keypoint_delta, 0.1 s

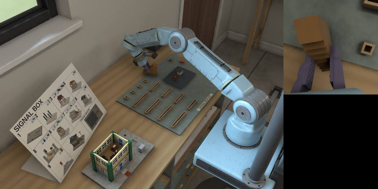R 33 1017 1296, 49 87 -9, -19 0 -98, 23. Base. Camera 1062, 0 68 73, 100 0 0

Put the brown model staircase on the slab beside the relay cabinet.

R497479485499500482497500500 B500500500
